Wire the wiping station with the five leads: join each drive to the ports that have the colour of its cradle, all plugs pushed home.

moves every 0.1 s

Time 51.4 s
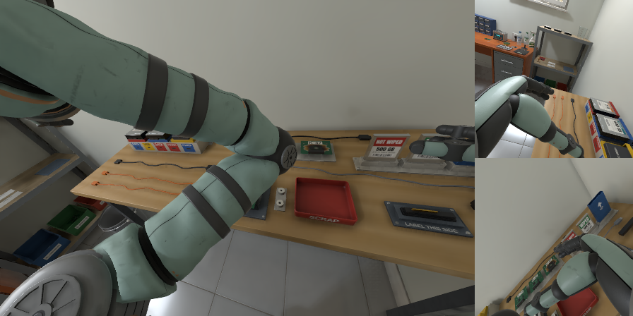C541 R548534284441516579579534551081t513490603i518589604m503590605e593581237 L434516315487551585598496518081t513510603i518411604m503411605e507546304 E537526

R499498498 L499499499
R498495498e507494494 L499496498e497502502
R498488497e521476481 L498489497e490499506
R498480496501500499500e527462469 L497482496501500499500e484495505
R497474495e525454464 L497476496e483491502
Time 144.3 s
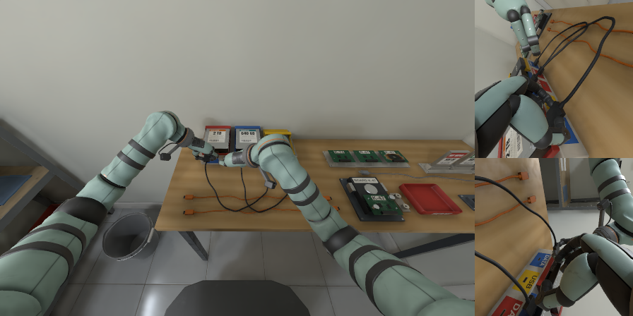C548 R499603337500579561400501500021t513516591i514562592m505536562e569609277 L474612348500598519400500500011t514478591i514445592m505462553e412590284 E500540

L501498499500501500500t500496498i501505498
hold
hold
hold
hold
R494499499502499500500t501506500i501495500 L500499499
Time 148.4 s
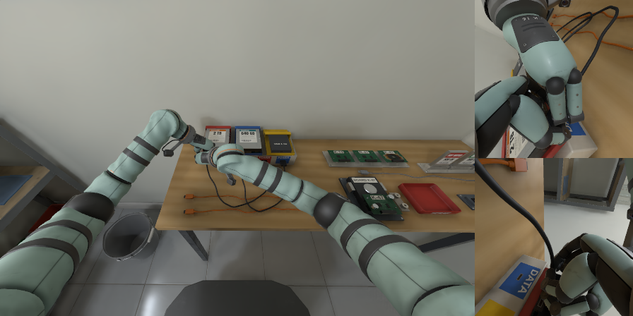C548 R473612352500567575400500499000t516531589i516547590m505536563e562595292 L474613355501598522400501499011t515478591i515445591m505462553e416590288 E500540

R502501510t498497502i498504503 L500500503t499492497i501510496
R502502511 L499500504t499495498i501507497m500500499
R504502512i498505504 L501501504500500500500t499496498i501506497
R505503512t497497503 L502501505t499495498i501507497
R505503512i498506505 Lt499496498i501506497
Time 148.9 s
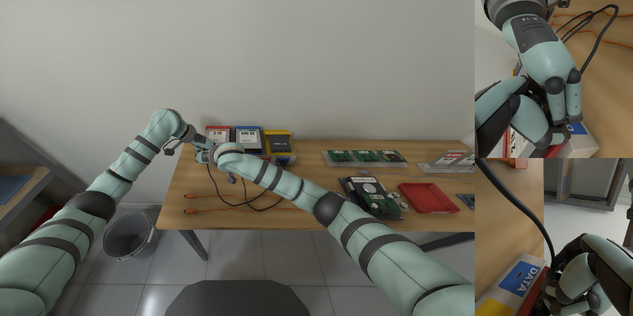C548 R474613354499567575400500499000t516531590i516547590m505536563e562594293 L474614357501597522400501499011t515478591i515445591m505462552e417589289 E500540

R504502512t497497503i498506505 Lt499495498i501507497
R503500510t496496503i498506505 L501499501t500496498
R502501510 L499499501i501506498
Ri498507505 L500500501
R503502510t495496503 Lt500495498
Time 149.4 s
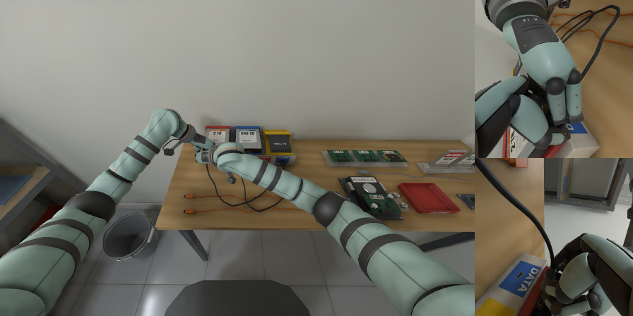C548 R473613354499567575400500499000t516531590i516547590m505536563e561594293 L473614357501597522400501499011t514477591i514445592m505462552e417589289 E500540

R503501506i498508505 L501500501t499497499
R502500502t494495504i497508506 L501499500
R501499500
R501499499 L500499499t500495498i501507497
R501499499 Lt500494497i501508496
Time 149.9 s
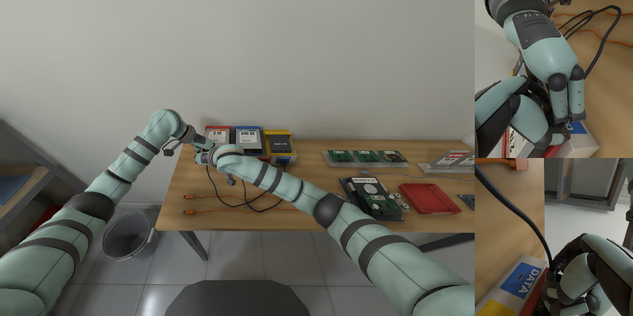C548 R473613351500567575400500500002t513529592i514552595m505536563e562595291 L474614355501598522400501499011t514478591i515445592m505462552e416590287 E500540

Rt497497501i498504501 Lt500493497i502509496
Rt498498500i499503500 Lt500491496i502510495
Rt499498500i499501499 Lt500495498i501507497
Rt499496500i499503499 Lt500496498i501506497
Rt500493500i499504499
Ri499504499 Lt500495498i501507497
Rt501495500i499502499 Lt500497499i501506498
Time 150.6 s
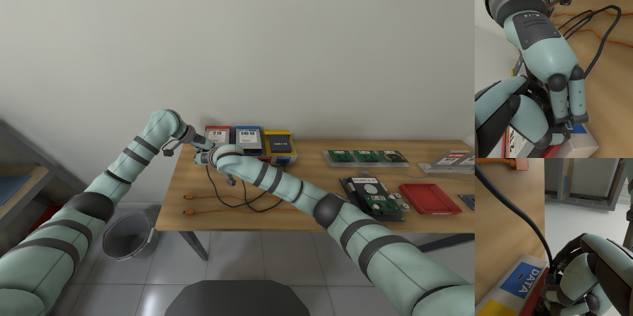C548 R473613351500567575400501500010t513524591i514557593m505536563e562595291 L474614355501598522400501499011t514477591i515445592m505462552e416590287 E500540

Ri500498499
Rt502501500i501497499 Lt500495498i501507497
R500498497t501503499i500497499 Lt500496498i501506497
R500496494i501497499
R501494490i500498499 Lt500495498i501507497
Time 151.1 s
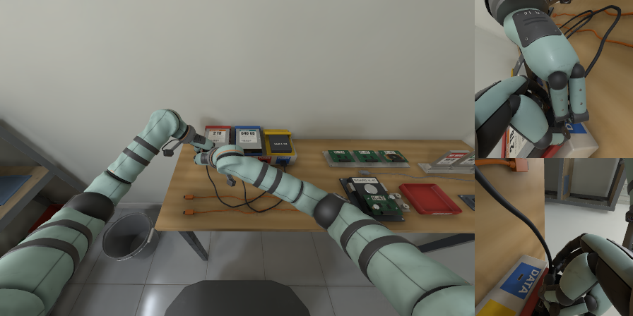C548 R473613351500567575400501500009t514524591i514554592m505536563e562595290 L474614355501598522400501499011t514477591i515445592m505462552e416590287 E500540

R502489486t500501500 Lt500497499i501506498
R504483483
R510480480499500500500
R517480479497500500500
R528486482495500500500
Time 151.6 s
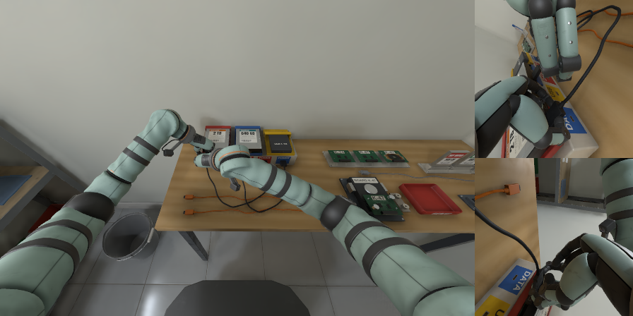C548 R478604341500568573400500500007t514525591i515553591m505536563e566596290 L474614355501598522400501499011t514477591i515445592m505462552e416590287 E500540

R538492486493500500500
R541495490492500500500 Lt500496498i501507497
R540497493491500500500 Li501506497
R530497498493500500500 Lt500497499
R519498501495500500500
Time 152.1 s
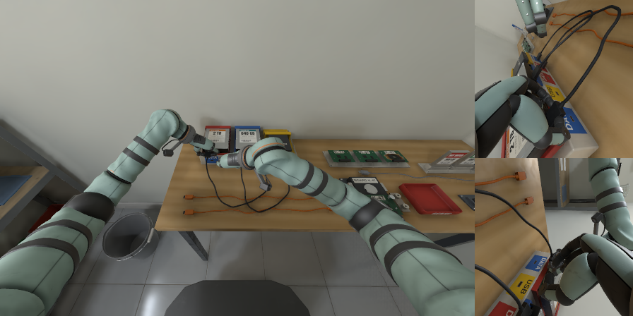C548 R497602337500577564400500499007t514525591i515553591m505536563e583594287 L473614355501598522400501499011t514477591i515445592m505462552e416590287 E500540

R509499501
hold
hold
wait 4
R499499499
hold
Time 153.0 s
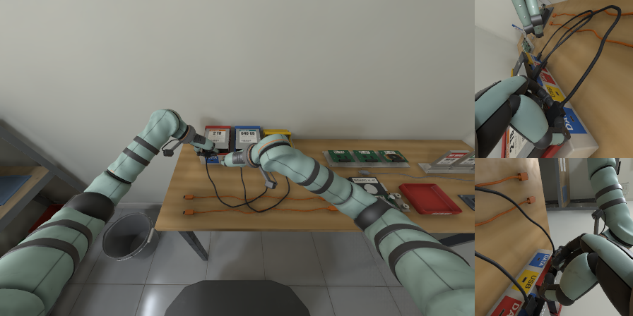C548 R499602337500579562400500499007t514525591i515553591m505536563e585594287 L473614355501598522400501499011t515478591i515445591m505462552e416590287 E500540

hold
hold
R501497499499501500500 Lt500498499i501503499
R501497500498503500500 Lt500499500i500501500
R500496501496504500500 Lt500501500i500499500
R500495502494506500500 L501498498t500502500i500498500
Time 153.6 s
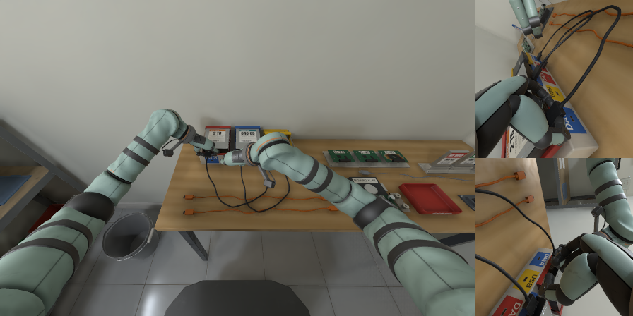C548 R500602337502581559400500503007t514525591i515553591m505536563e584593288 L473614355501598522400501499012t515478591i515444592m505462552e416589287 E500540

R500494502493507501500 L501496498t500503500i500498500
R501495502493506501500 L500493499t499503500i499497500
R501495501495505500500 L499486498t499505500i499495500m500501504
R500496500497503500500 L497480496t499503500m500502506
L492477492502499500500m500501507
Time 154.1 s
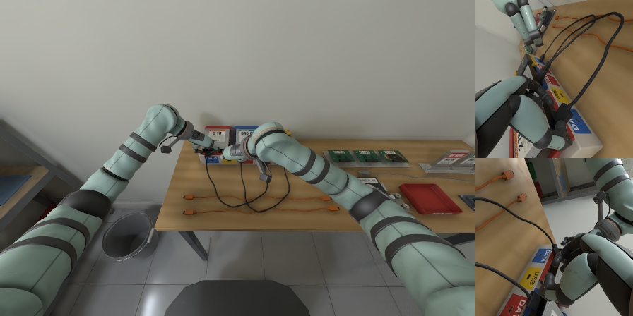C548 R500600338507586550401501513007t514525591i515553591m505536563e582590291 L473610354501598522400501499019t514483591i514440592m505463554e414587287 E500540

L488477487505498500500m500500505
L483483480509496501500m500499504
L479490475513494501500
L478494472514494501500m500500502e474517468
L480495474513494502500e479516468
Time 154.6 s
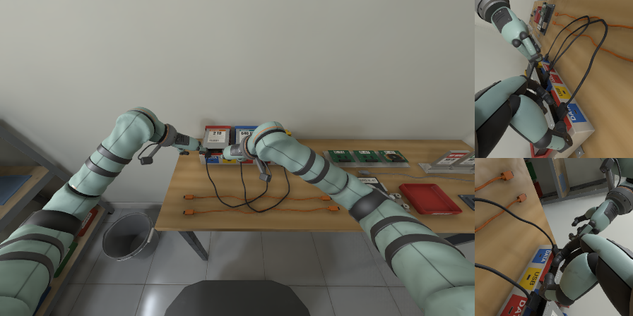C548 R500600338507587549401500513007t514525591i515553591m505536563e582590291 L463601344496591540400500491020t513484591i514438592m505463562e400591276 E500540

L485497481510495501500
L491498488506497501500
L497499494
L499499498
L500499499500500500500
